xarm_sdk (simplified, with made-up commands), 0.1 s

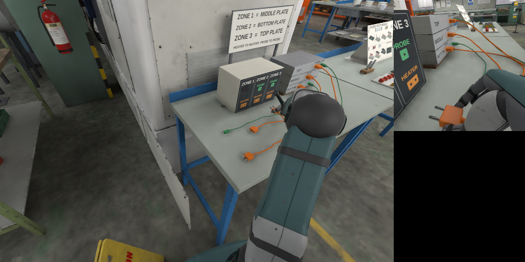R 632 -440 47, 69 8 -72, 12 -99 0, 15, tips 15 26 125, 15 68 126, 7 45 62. Base. Head -15 42. Camera 21 151 575, 72 -19 -67, -26 -97 0
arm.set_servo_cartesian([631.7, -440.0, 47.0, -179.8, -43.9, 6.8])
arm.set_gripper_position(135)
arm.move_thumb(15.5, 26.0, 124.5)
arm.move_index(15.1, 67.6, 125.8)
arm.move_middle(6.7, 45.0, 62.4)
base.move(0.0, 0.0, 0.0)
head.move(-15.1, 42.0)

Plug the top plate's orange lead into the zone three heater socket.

arm.set_servo_cartesian([683.9, -473.7, 46.2, -181.3, -40.1, 11.2])
arm.set_gripper_position(1)
arm.move_thumb(17.5, 47.0, 117.5)
arm.move_index(18.1, 46.6, 118.7)
arm.move_middle(6.7, 45.0, 62.3)
head.move(-15.0, 41.8)
